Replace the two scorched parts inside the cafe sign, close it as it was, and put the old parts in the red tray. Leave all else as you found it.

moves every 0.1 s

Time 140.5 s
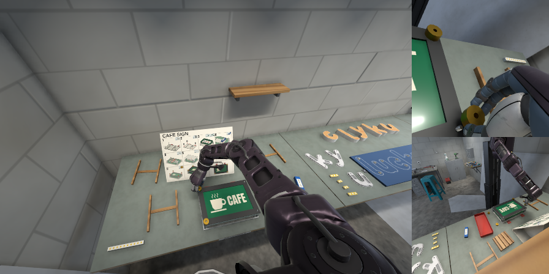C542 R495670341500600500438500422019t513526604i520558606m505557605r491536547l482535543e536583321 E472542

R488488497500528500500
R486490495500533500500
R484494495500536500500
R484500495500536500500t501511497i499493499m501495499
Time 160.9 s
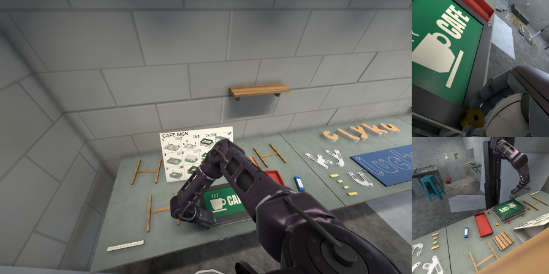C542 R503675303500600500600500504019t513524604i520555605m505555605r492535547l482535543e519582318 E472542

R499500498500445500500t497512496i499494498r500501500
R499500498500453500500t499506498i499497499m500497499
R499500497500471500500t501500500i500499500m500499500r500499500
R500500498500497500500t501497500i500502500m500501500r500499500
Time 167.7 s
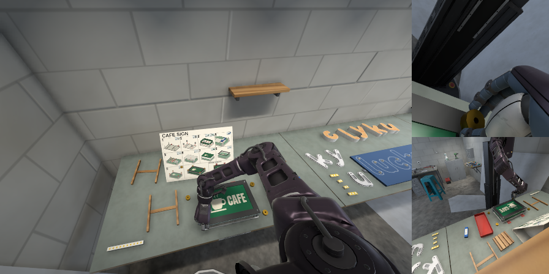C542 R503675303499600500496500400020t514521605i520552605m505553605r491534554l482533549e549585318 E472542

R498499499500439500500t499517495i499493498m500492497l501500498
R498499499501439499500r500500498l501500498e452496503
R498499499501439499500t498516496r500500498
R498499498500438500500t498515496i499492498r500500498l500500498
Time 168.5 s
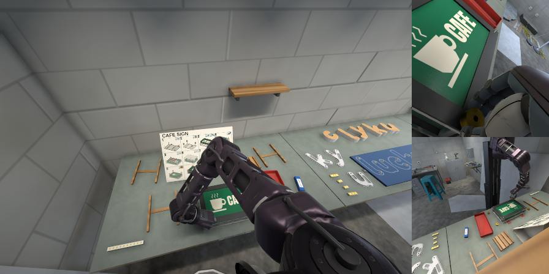C542 R504675303500600500599500515019t515523604i521554606m505554606r492533550l482533545e515580318 E472542

R498499498500450500500t498507498i499495498m500495498
R498499498500468500500t500499500i500499500m501500500r500500501l500500501
R498499497500496500500t500497500i500502500m501502500
R498499498500528500500t500495500i500504500m500503499
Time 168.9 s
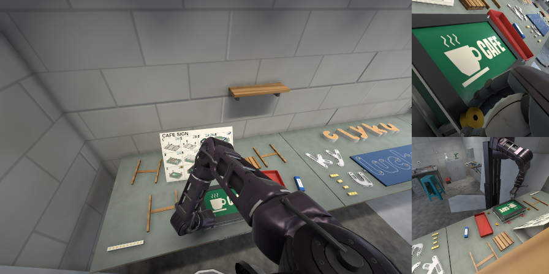C542 R503675303500600500588500547022t514521604i522556606m506556606r492533550l482533545e510578318 E472542

R499500498500548500500m500503499
R500500499500555500500t500499500
R500500499500556500500m500501500
R500500499500555500500i499502500m500501500r500500501l500500501
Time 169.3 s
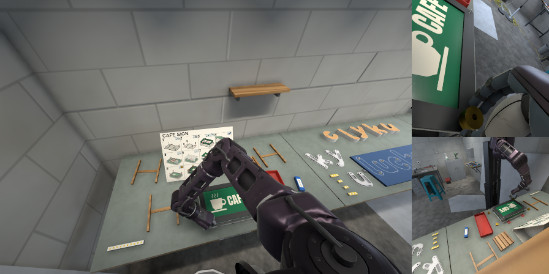C542 R503675303500600500593500464027t514519604i521558606m506559605r492533551l482533546e520582319 E472542

R500500499500555500500t499501500r500500502
R500500499500556500500i499501500
R499499499500556500500r500500502l501500501
R499499499500555500500t499500500r500500502l501500501
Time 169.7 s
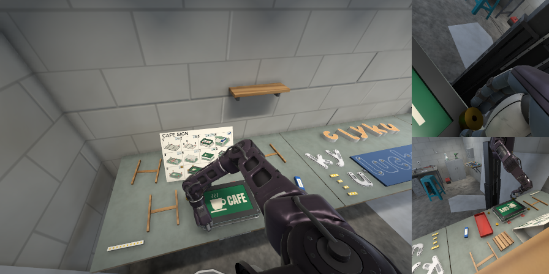C542 R503675303501600500536500407028t513519604i520560606m506560605r492533553l482533547e535584320 E472542

R500500498500555501500t499505500i500493500m499495500r500501503l500500503
R500500498501555501500l500500503e543497496
R500500499500546500500t499500500i500493500m500495500
R500499498500528500500t501499500i500495500m500494500
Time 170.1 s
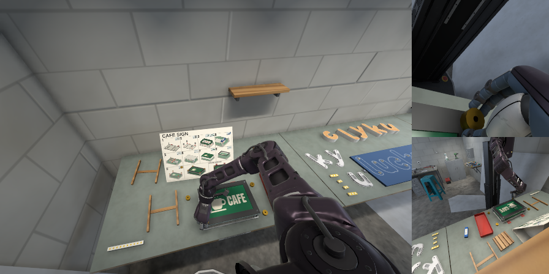C542 R503675304501600500471500404022t512521605i521555606m505555606r492534555l482533550e551584318 E472542

R499499497500513501500t501501500i499496499m500499500
Rt502509498i499496498m500498498r500500499
R499500499500501500500t502516497i499495498m500496498r500500497l501500498
Rt502520495i499493498m500494498
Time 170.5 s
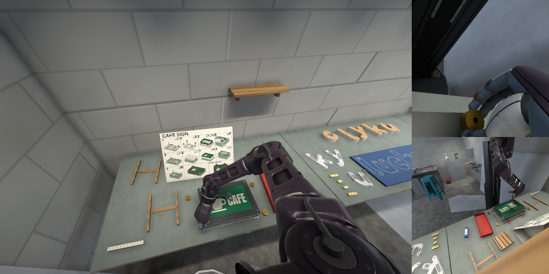C542 R503675303500600500459500409020t512520605i520553606m505554605r492534555l482533550e554584318 E472542

Rt502516496i499493498m500496498
R499500498500487500500t502514496r500500498l501500498
R499500498500466500500t503515496m499495498r500500498
R499499498500450500500t502517495i498492497r500500498l500500498
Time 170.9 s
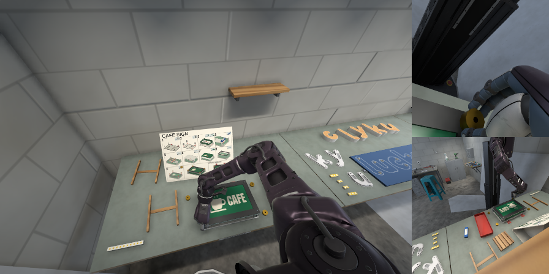C542 R503675303500600500480500402019t513521605i521553606m505553605r492534552l483533547e549584319 E472542

R499499498500444500500r500500498l500500498
R499499498500443500500t500517495r500500498l500500498
R499499498500443500500t499516495r500500498
R499499498500443500500
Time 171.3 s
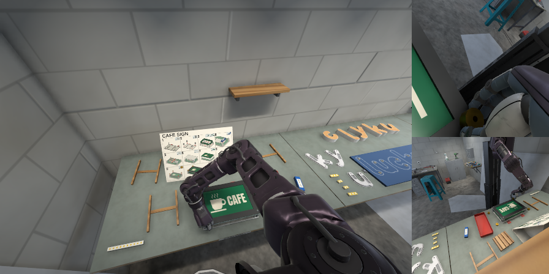C542 R503675303499600500566500425019t514522604i520554606m504553605r492534549l483533545e533584319 E472542

R499499498501443500500e463493499
R499499498501443500500t497515495i498490497r500501498l500501499
R499499498500442499500
R499499498500443499500
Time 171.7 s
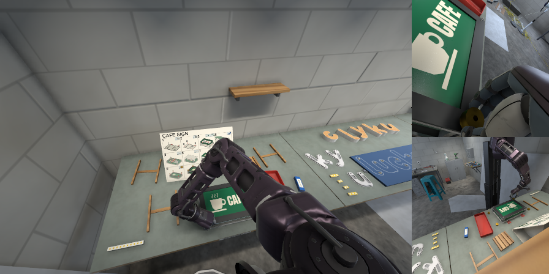C542 R504675303500600500600500496019t514523604i520554606m504553605r492535548l482534544e519582319 E472542

R499499498500443500500
R498499498500452500500t499507499i499495499m500497499
R498499498500470500500t501500500i501500500m500499500
R499499498500497500500t501497500i500502500m500501500e496499499
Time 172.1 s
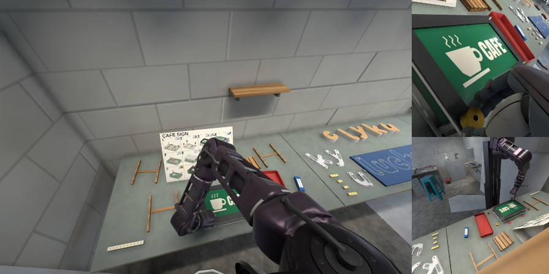C542 R503675303500600500587500549020t513523604i520555606m504554605r492535548l482534544e512579318 E472542

R499500498500528500500t501496500i500503500m500503500e507502502
R499500499500548500500
R499500499500554500500t500499500
R500499499500555500500
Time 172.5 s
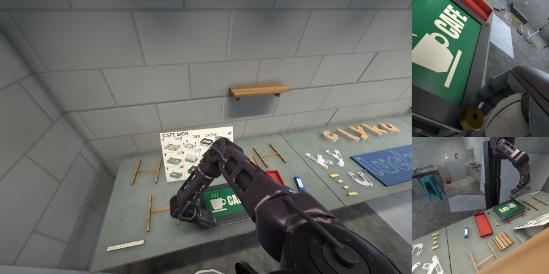C542 R503675303500600500599500484026t514519604i521559606m504557605r492535548l482534544e518581319 E472542

R500500499500556500500
R500500499500555500500t499500500i500501499m500501500r500500501l500500501
R500500499500556500500r500499505l500499504
R500499499500556500500m501501500
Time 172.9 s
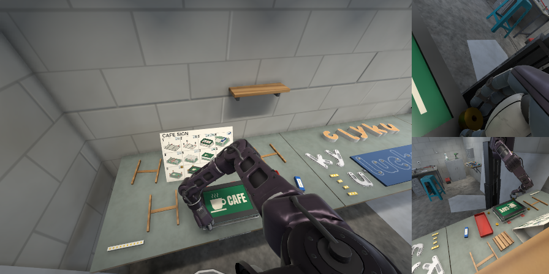C542 R503675303500600500555500416027t513519604i521559605m504558605r492534550l482533546e531584320 E472542

R500499499500555500500i499500500m501501500e538500500
R500500499500554500500t499504500i499495500m501495500r500500504l500500503
R499500498500554500500t499500500
R500500498500546500500i500495500m500495500
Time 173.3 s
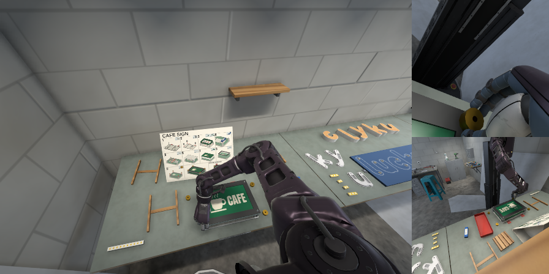C542 R503675303501600499478500402023t512520604i520555605m506555606r492534555l482533549e548584319 E472542

R500499498500529501500i500495500m500494500
R499499498501501501500t501500500i500495500m500499499
R499500499501470501500i500495500
R499500500500451500500t501505499i500499499m500497498
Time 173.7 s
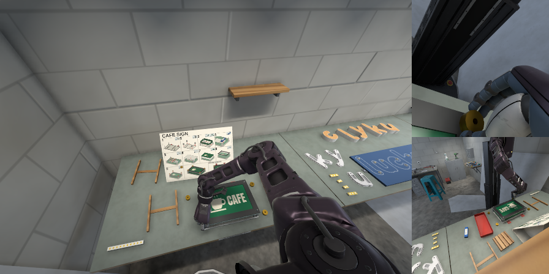C542 R503675303499600500490500401022t513518604i520553606m506554605r492534555l482533550e549584319 E472542

R499500500500444500500t500511498i499496498m499494498r499500498l500500499
R499500499500442500500t500516496i499493497m499492497l501500498
R499499499500442499500r500500497e456497501
R499499499501443499500i499491498m500493498l501501498
